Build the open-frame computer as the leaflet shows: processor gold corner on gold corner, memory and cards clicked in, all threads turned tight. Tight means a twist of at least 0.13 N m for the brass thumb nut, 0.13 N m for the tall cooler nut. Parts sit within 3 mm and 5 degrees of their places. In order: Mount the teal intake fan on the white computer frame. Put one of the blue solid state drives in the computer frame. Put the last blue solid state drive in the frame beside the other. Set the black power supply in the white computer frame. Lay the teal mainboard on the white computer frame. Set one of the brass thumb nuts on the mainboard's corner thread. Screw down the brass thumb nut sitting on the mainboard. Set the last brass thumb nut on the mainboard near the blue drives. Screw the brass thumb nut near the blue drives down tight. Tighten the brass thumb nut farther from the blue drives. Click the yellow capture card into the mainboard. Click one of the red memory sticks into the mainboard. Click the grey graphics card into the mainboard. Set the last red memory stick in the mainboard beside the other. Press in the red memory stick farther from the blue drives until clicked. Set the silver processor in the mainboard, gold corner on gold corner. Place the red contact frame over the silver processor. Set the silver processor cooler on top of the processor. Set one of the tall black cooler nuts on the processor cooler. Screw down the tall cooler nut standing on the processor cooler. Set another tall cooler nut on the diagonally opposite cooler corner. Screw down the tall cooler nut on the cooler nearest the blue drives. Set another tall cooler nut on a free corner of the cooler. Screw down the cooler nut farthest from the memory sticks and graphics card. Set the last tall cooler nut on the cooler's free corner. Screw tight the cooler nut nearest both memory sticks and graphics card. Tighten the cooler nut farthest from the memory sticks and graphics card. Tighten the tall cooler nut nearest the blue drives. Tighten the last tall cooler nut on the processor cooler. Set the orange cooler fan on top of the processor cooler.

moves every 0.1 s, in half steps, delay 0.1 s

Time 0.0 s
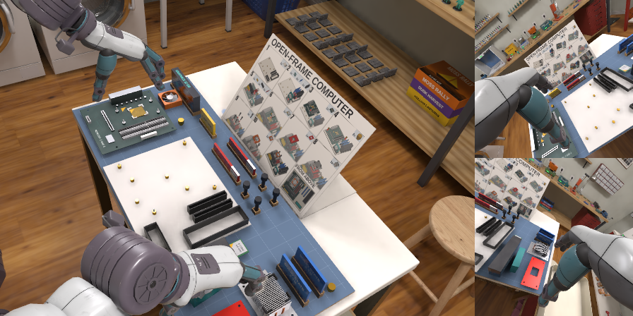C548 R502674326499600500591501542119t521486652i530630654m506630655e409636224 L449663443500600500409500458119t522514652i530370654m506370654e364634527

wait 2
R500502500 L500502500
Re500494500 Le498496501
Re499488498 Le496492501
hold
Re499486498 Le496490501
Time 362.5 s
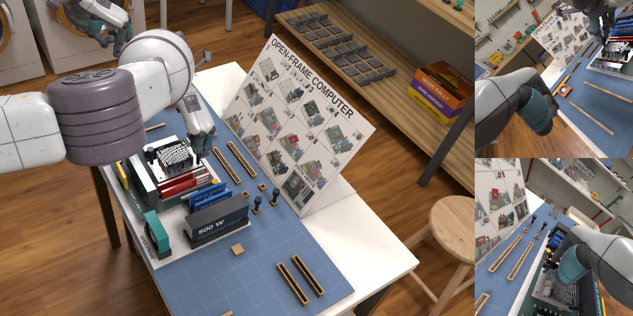C548 R490705438499600499549500413009t522537653i524578655m509556581e460605360 L426686509499600501400499490000t530446600i526440654m508446593e294603539

R502500506499494498500t499500500m500499508
R508500521499494498500m500499506
R514500533m500499505
R501500531m499500503
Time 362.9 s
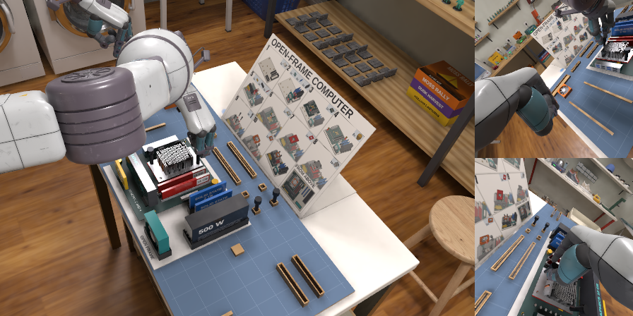C548 R491705441500600499552499415008t521538653i523579655m509554591e459606363 L426686509499600501400499490000t530446600i526440654m508446593e294603539

R484500515
R482500497500500500500
R488500481
R483500476i499498499
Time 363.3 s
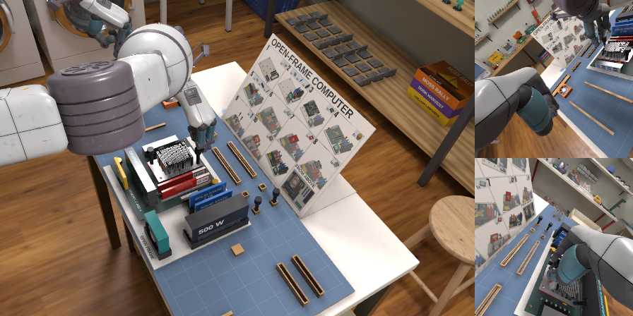C548 R490705444500600499553499415009t521538653i524579655m508554593e459605364 L426686509499600501400499491000t530446600i526440654m508446593e294603539

R472500481
R468500497i499496499
R473500508i500493499
R487500491i501492498
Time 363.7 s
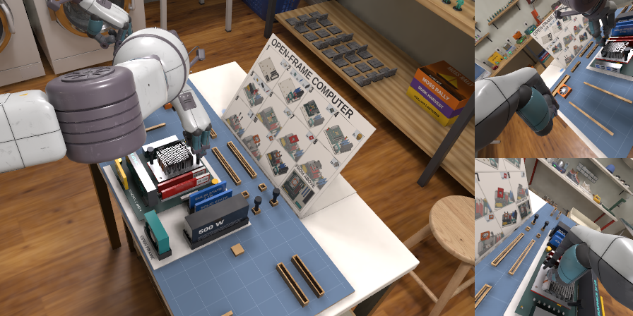C548 R487705440500600499552499415011t521537653i522584656m508554593e459605361 L426686508499600501400499491000t530446600i526440654m508446593e294603539

R503500466i501489498e508486471
R524500455i501491498
R534500461i500499500
R524500489i499503501
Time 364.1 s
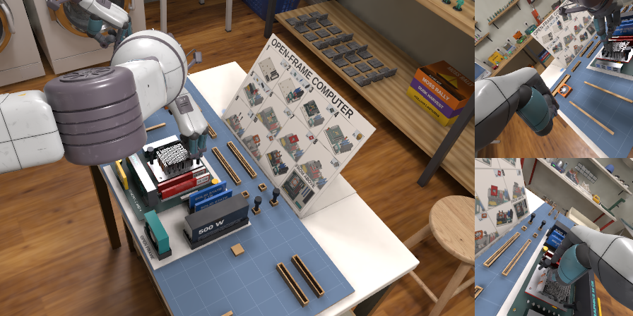C548 R487705436500600499552499415007t521537653i524575654m508554593e461603357 L426686509499600501400499490000t530446600i526440654m508446593e293603539

R510500514i499504501
R513500523t504504500
R523500520t506503500
R528500504t508504500i500501500
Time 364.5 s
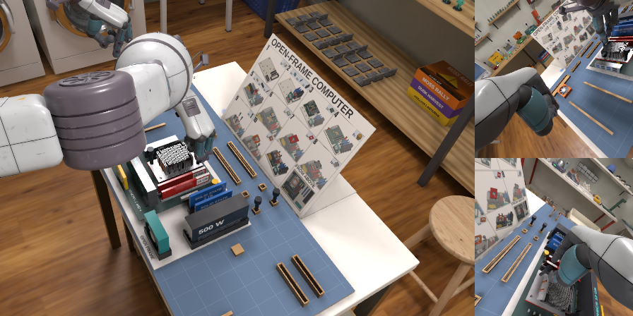C548 R491705436500600499553499415012t516534653i523578655m508554593e460604359 L425686509499600501400499490000t530446600i526440654m508446593e293603539

R527500492t508507499
R515500508
R497500532t501510498
R473500543
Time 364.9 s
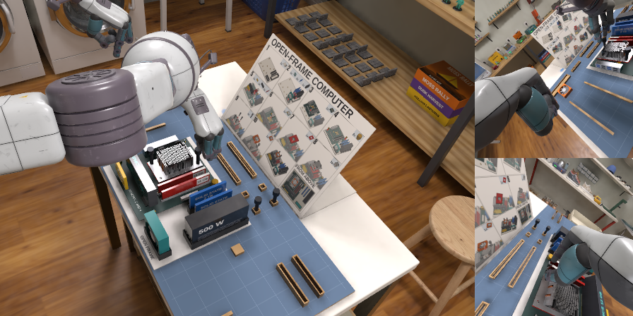C548 R495705438499600499552499415008t525538653i523579655m508555593e459605361 L426686508499600501400499491000t530446600i526440654m508446593e294603539

R463500536t497499500
R474500510
R488500487t497497501
R484502480i499495499
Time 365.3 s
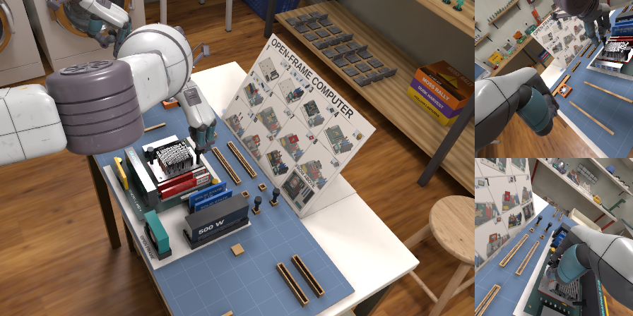C548 R490704444501600499552499415009t523539653i524583656m508554593e458605364 L426686509499600501400499491000t530446600i526440654m508446593e294603539

R474500483i499495499
R470500498i499494499
R475500507i500492499
R487500491i501491498
